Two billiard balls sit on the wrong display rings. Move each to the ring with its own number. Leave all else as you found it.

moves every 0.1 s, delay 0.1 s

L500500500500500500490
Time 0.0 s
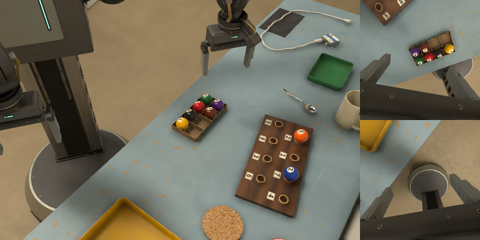C548 R419644361500600500404500474110e365539377 L532644424500600500404500474110e536556483

L504501498499502500500
L512504495498504499483
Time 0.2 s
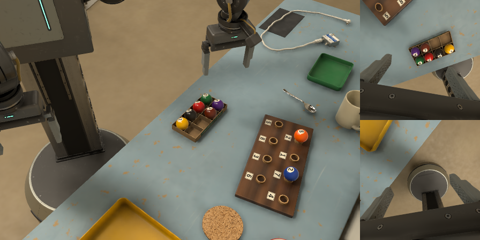C548 R419644361500600500404500473110e365539377 L532644424500600500404500474100e536556483

L525507490496508498500
L537511484495513498490
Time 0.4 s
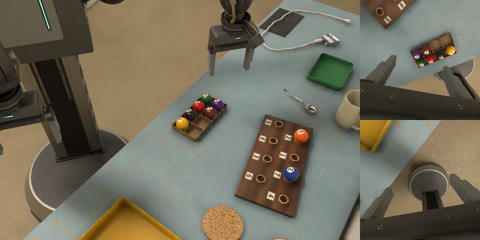C548 R419644361500600500404500474110e365539377 L535645422501600498403500477089e536557483

L546515480493517497500
L549518479492518497490
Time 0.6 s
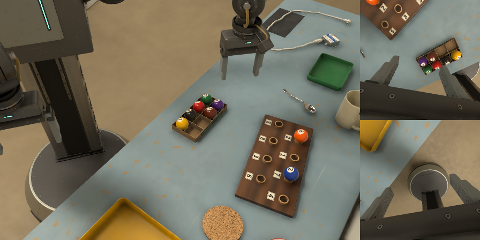C548 R419644361500600500404500474110e365539377 L543647419501600494401500487079e538559482

L550519479492518496500
L549520480492518496489
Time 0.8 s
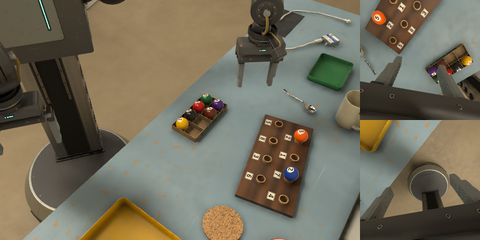C548 R419644361500600500404500474110e365539377 L553651414502599488400502500069e540563481

L549522479492518496500
L548525479491518496500
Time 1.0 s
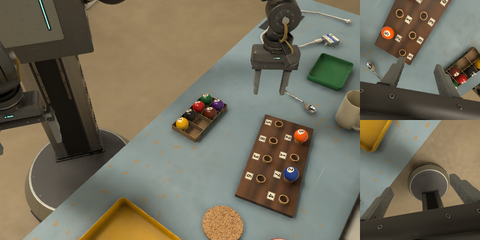C548 R419644361500600500404500474110e365539377 L563655410502598483401504512058e542566479

L545526480492517496500
L539525483492516497500
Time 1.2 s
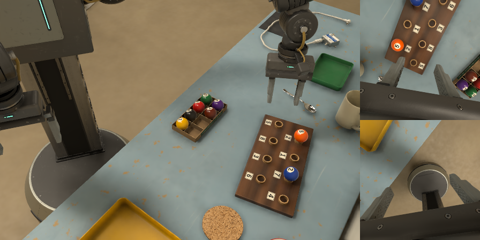C548 R419644361500600500404500474110e365539377 L573661406502597477403507524058e543570475

L529520487494513497500
L519514490495509498500
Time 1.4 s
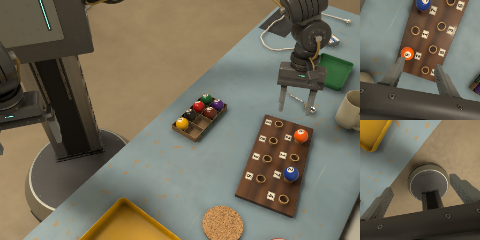C548 R420644361500600500404500474110e365539377 L580666403500596472407510534058e545574471

L511508494497505498500
hold
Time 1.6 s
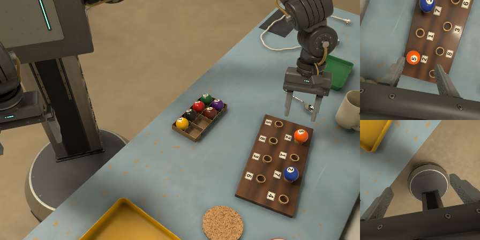C548 R420644361500600500404500474110e365539377 L584668401500595470409512539058e546576468

hold
hold
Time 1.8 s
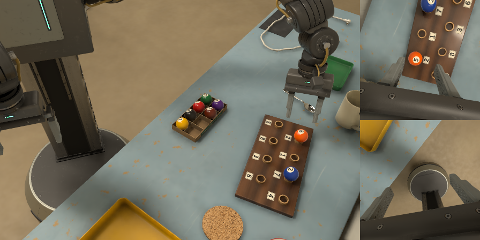C548 R419644361500600500404500474110e365539377 L584669401500595469409513540058e546577468

hold
L502506499
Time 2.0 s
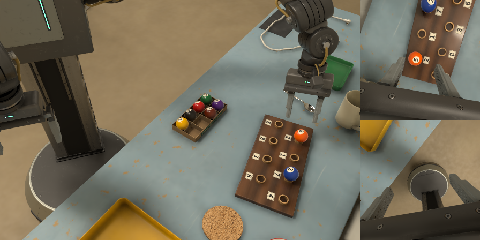C548 R419644361500600500404500474110e365539377 L584669401500595469409513540058e546577468

L504513499
L507525498
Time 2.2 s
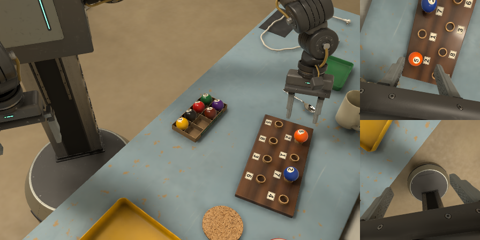C548 R419644361500600500404500474110e365539377 L585670400500595469409513540058e546578468

L509532496
L508534496
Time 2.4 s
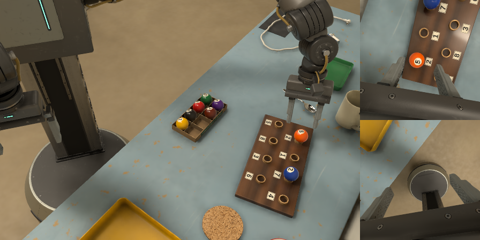C548 R419644361500600500404500474110e365539377 L586676400500595469409513540058e546580465

L505528496
L502520497
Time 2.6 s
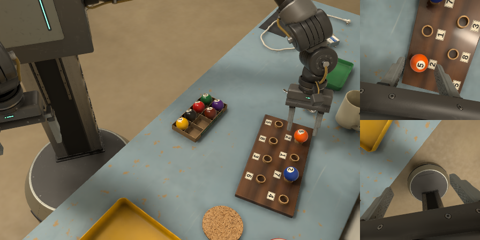C548 R420644361500600500404500474110e365539377 L588683399500595470409513540058e547584462

L500512498
L500506498
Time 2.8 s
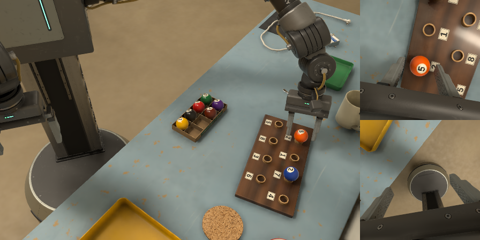C548 R420644361500600500404500474110e365539377 L588686398500595469409513540058e547587460

hold
hold
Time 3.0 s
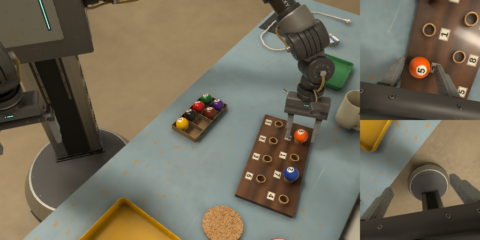C548 R419644361500600500404500474110e365539377 L588687398500595469409513540058e547588459

L500499500500500500468
hold
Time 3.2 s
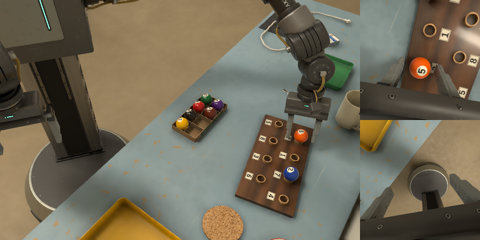C548 R419644361500600500404500474110e365539377 L588687398500595469409513540058e547588459

hold
hold
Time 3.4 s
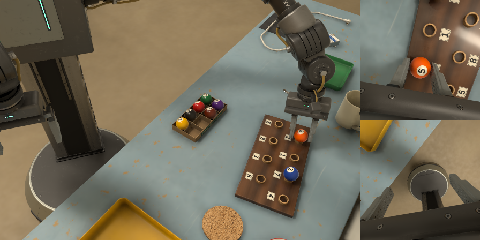C548 R419644361500600500404500474110e365539377 L588687398500595469409513540037e547588459

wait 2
L499492500
L498484503
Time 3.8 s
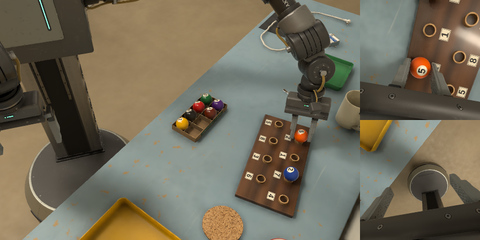C548 R419644361500600500404500474110e365539377 L588687398500595469409513540036e547588459

L491476512
L482476523500499500500
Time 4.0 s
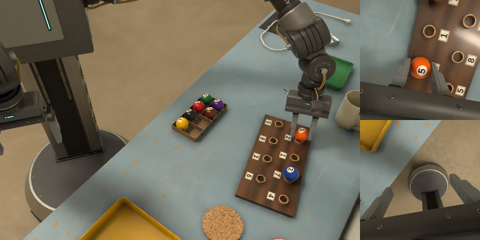C548 R420644361500600500404500474110e365539377 L588684398500595469409513540036e547586460

L476485530
L474496531500500501500e498500545
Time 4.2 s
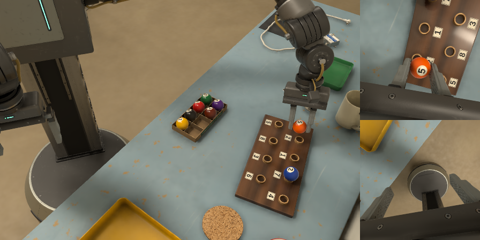C548 R419644360500600500404500474110e365539377 L585679403501595469409514539036e547583468

L479502525
L486502516
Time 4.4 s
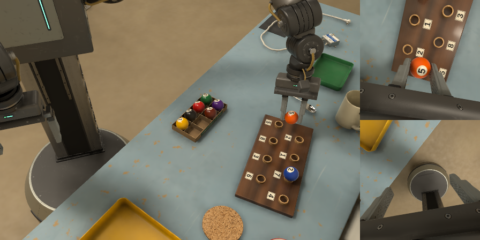C548 R419644361500600500404500474110e365539377 L580678409501595469409514539036e547584478

L493501507
hold
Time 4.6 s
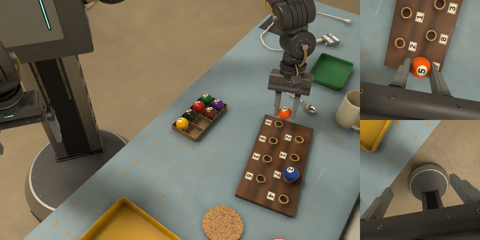C548 R420644361500600500404500474110e365539377 L577679413500595469409513539036e547584482

hold
hold
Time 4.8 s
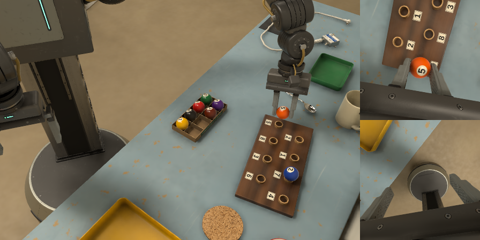C548 R419644361500600500404500474110e365539377 L576679413500595469409513539036e547584483

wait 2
L499500501
hold
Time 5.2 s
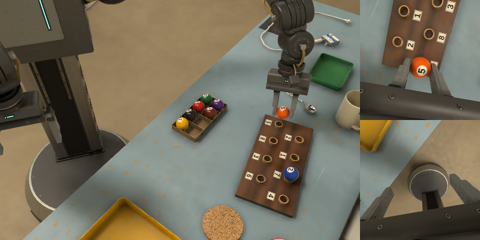C548 R419644361500600500404500474110e365539377 L576679413500595469409513539036e547584483

hold
L500499500
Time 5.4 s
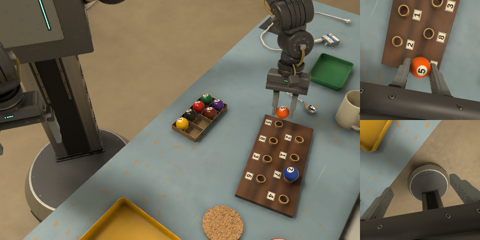C548 R419644361500600500404500474110e365539377 L576679413500595469409513539036e547584483

hold
hold
L500508500
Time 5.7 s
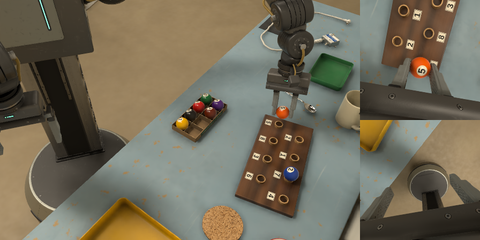C548 R419644361500600500404500474110e365539377 L576679413500595469409513539036e547584483

L500517500
L500520500
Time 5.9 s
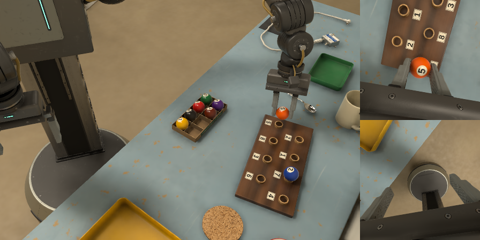C548 R419644361500600500404500474110e365539377 L576681413500595469409513539036e547585483

L501514499
L500509500
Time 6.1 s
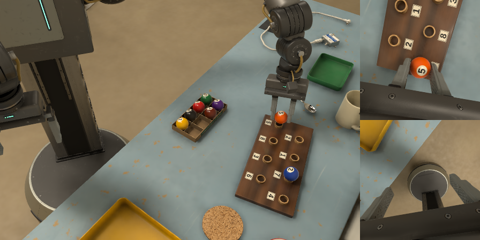C548 R420644361500600500404500474110e365539377 L576685413500595469409513539036e547588482

L499505500
L499503500
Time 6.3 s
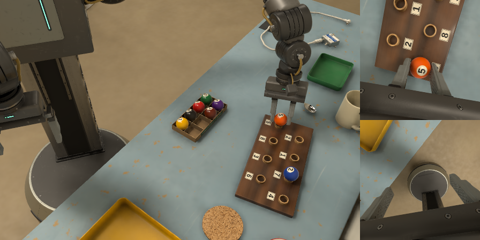C548 R420644361500600500404500474110e365539377 L576687413500595469409513539036e548589482

L500501500500500500522
hold
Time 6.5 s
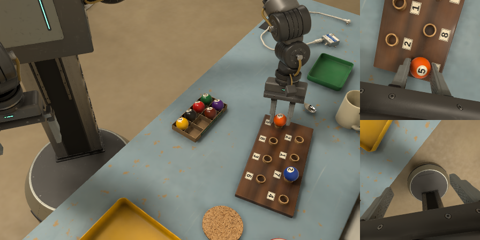C548 R419644361500600500404500474110e365539377 L576687413500595469409513539036e548589482

hold
hold
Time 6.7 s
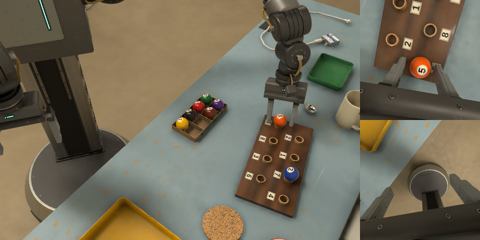C548 R420644361500600500404500474110e365539377 L576687413500595469409513539058e548589482

hold
hold
L499493501
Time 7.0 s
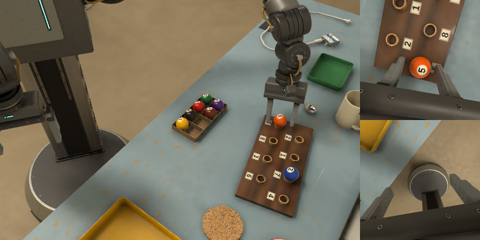C548 R419644361500600500404500474110e365539377 L576687413500595469409513539058e548589482

L498483502
L497468502
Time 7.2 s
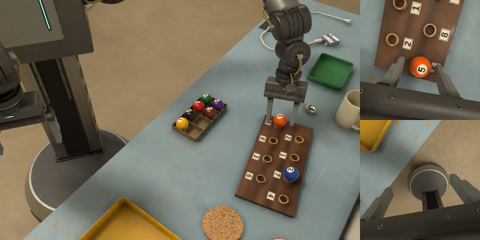C548 R420644361500600500404500474110e365539377 L576685413500595469409513539058e548589482

L497460498
L497468481
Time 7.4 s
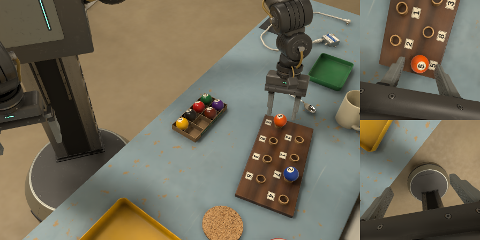C548 R420644361500600500404500474110e365539377 L576678414500595469409513539058e547586484

L497484463e500485466
L498498451e500487450
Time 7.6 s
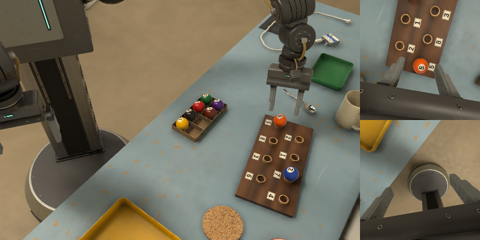C548 R419644361500600500404500474110e365539377 L575672409500595469409513539058e546581483

L497502445500501500500
L496503443
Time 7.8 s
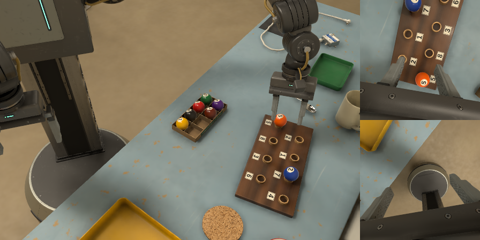C548 R420644361500600500404500474110e365539377 L575673399500595470409513539058e546578473

L496502444
L497502448
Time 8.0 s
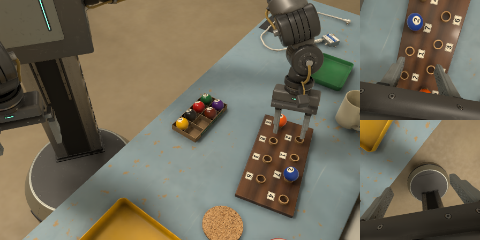C548 R419644361500600500404500474110e365539377 L574673385500595470409513540058e544577455

L498503454
L499502466
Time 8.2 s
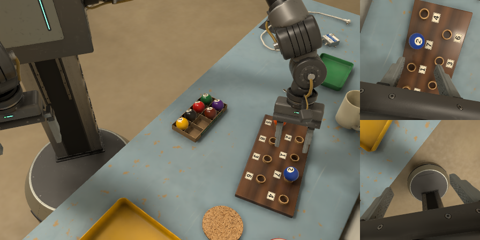C548 R419644361500600500404500474110e365539377 L573674377500595470409513540058e543577450

L499501477
L500499489
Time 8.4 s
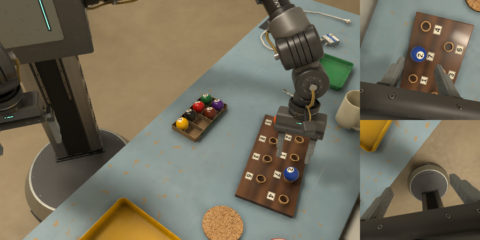C548 R419644360500600500404500474110e365539377 L573674371500595469409513540058e541578442

L500499496
hold
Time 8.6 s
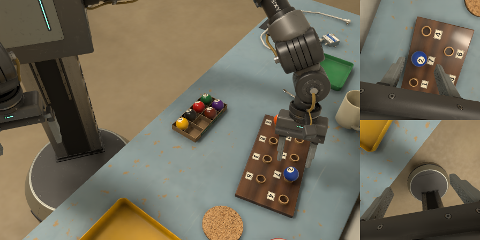C548 R419644361500600500404500474110e365539377 L573674369500595469409513540058e541579440

hold
L501507499
L501515498
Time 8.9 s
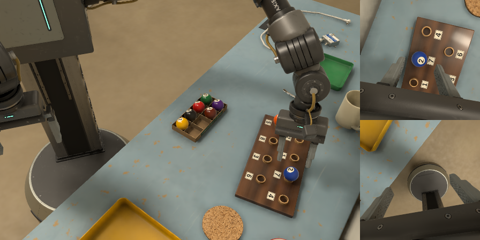C548 R419644361500600500404500474110e365539377 L573674369500595469409513539058e541579439

L501525496
L502528495
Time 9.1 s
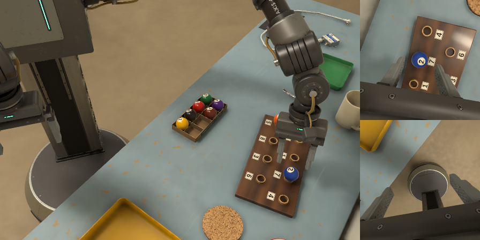C548 R419644361500600500404500474110e365539377 L573677368500595469409513539058e541581438

L502525496e498513487
L501516497500500499500e496505487
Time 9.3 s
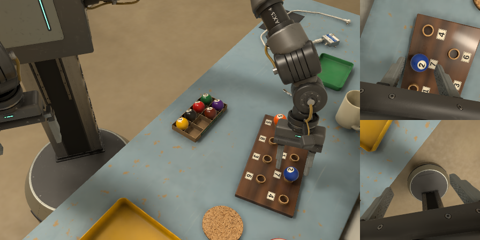C548 R419644361500600500404500474110e365539377 L573683367500595469409513540058e541585436

L500506498e497500492
Le499500498
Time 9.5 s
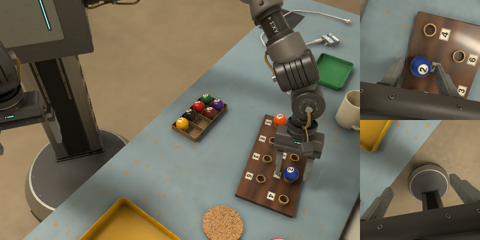C548 R420644361500600500404500474110e365539377 L574687367500595469409513540058e540586433

hold
L500500501500500500468
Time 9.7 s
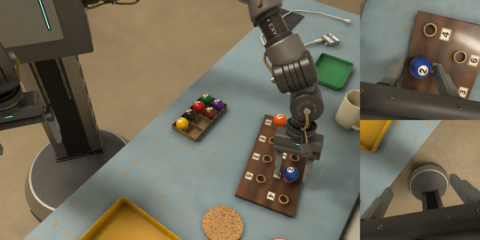C548 R419644361500600500404500474110e365539377 L574687366501595469409514540058e540586432

hold
hold
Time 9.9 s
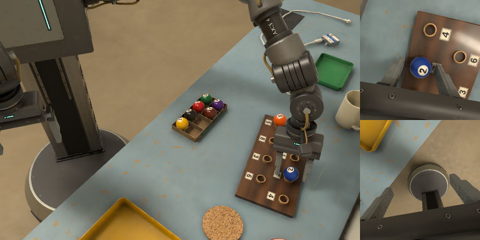C548 R419644361500600500404500474110e365539377 L574687367501595469409514540058e540586433

hold
hold
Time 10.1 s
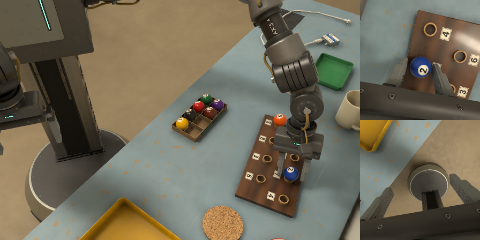C548 R419644361500600500404500474110e365539377 L574687367501595469409514540040e540586433

hold
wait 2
L500491500
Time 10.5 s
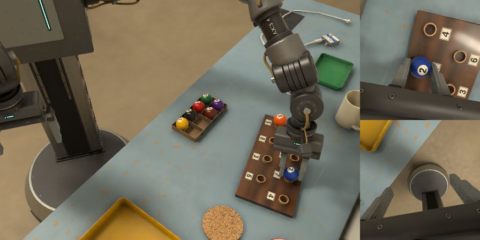C548 R419644361500600500404500474110e365539377 L574687367501595469409514540036e540586433

L501482503
L507475517
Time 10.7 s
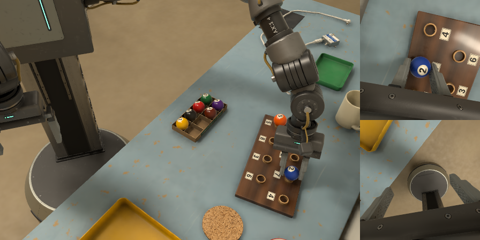C548 R420644361500600500404500474110e365539377 L574685367501595469409514540036e540585433

L514476534
L520485547500500501500
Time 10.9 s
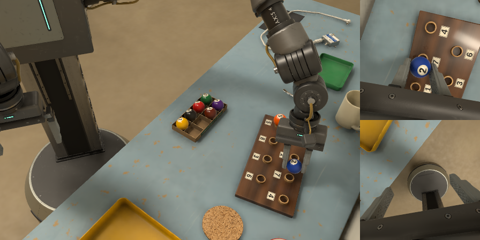C548 R419644360500600500404500474110e365539377 L575680371501595469409514540036e540582436

L523496553
L523503551
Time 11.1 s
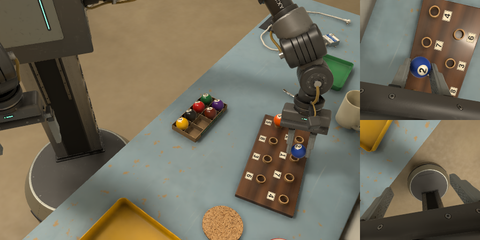C548 R419644361500600500404500474110e365539377 L580678381500595469409513540036e542579444

L520503544
L514502533
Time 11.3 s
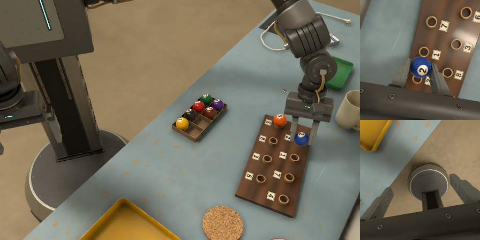C548 R420644361500600500404500474110e365539377 L585679391500595469409513540036e544580452

L509500521
L504500510
